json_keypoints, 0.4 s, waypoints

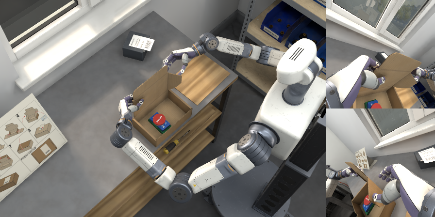R 568 8 987, -19 92 -35, 98 20 0, 52, tips 15 13 124, 21 80 125, 4 81 125, -12 81 122, -27 83 109. L 598 219 994, -21 -92 -34, -98 22 0, 4, tips 15 -39 124, 21 -58 125, 4 -58 124, -12 -63 121, -28 -59 109. Base. Camera 8 929 2538, 27 -41 -87, -82 -57 1
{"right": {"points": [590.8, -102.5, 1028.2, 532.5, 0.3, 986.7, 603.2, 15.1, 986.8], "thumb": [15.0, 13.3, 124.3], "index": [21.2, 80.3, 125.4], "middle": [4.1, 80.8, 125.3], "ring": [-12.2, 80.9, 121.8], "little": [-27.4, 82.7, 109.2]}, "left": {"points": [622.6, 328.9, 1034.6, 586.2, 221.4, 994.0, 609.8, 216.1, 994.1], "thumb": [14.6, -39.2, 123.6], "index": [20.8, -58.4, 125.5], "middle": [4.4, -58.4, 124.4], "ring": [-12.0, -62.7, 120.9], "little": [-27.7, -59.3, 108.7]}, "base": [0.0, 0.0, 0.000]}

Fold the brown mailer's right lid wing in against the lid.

{"right": {"points": [586.3, -72.6, 1028.7, 523.5, 27.9, 987.1, 595.3, 45.6, 987.3], "thumb": [15.0, 12.3, 124.3], "index": [21.1, 80.4, 125.4], "middle": [4.1, 81.1, 125.3], "ring": [-12.2, 81.9, 121.8], "little": [-27.4, 83.7, 109.2]}, "left": {"points": [622.8, 328.7, 1034.0, 588.4, 220.7, 993.3, 607.9, 216.3, 993.3], "thumb": [18.6, -73.2, 104.5], "index": [19.7, -37.8, 116.5], "middle": [4.4, -45.8, 118.4], "ring": [-12.0, -60.2, 120.4], "little": [-27.7, -58.3, 108.7]}}
